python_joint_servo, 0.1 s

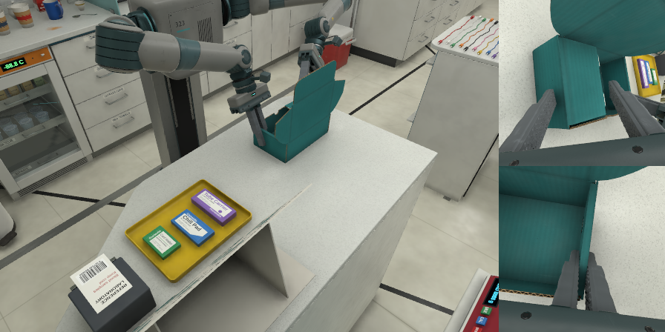R joints 110 26 -114 125 -110 70 -80, 575 -76 37, 43 3 -90, 7 -100 0, 9. L joints 98 62 -104 133 62 -32 104, 562 125 99, 47 -67 -58, 5 -64 77, 77. Torso joints 636. Base. Camera 1212 -675 718, -57 48 -67, 66 75 -2
right.servo_j([1.927, 0.448, -1.995, 2.175, -1.919, 1.217, -1.400])
right.gripper.move(0.009)
left.servo_j([1.713, 1.076, -1.815, 2.329, 1.074, -0.555, 1.810])
left.gripper.move(0.077)
torso.move(0.636)
base.move(0.000, 0.000, 0.000)

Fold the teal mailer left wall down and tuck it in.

right.servo_j([1.922, 0.448, -1.998, 2.174, -1.924, 1.213, -1.400])
right.gripper.move(0.001)
left.servo_j([1.757, 1.005, -1.836, 2.333, 1.081, -0.712, 1.810])
left.gripper.move(0.066)
